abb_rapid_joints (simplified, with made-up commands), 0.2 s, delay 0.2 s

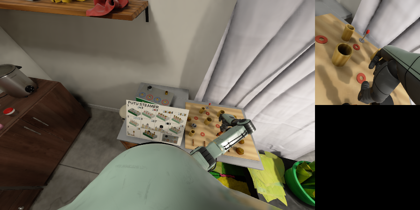R joints 64 32 65 29 -74 -50, 463 -527 818, 0 0 -100, 96 -27 0, 26, tips 22 25 129, 22 88 130, 8 52 90, -13 48 80. Torso joints 634. Base. Camera 104 27 1608, 60 -6 -80, -7 -100 2
MoveAbsJ [64.1,32.4,65.2,28.5,-74.0,-50.1], v10, fine, tool0;
g_MoveTo 26.4;
Set_thumb [21.8,24.8,128.9];
Set_index [22.1,88.1,130.5];
Set_middle [7.7,52.5,89.7];
Set_ring [-13.5,48.3,79.9];
Set_torso [633.9];
Set_base [0.0,0.0,0.0];

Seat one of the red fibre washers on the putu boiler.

MoveAbsJ [64.2,32.8,64.3,28.6,-73.5,-50.4], v20, fine, tool0;
g_MoveTo 26.3;
Set_thumb [21.8,24.0,128.7];
Set_index [21.7,87.6,130.5];
Set_middle [7.7,51.7,89.8];
Set_ring [-12.7,48.3,80.0];
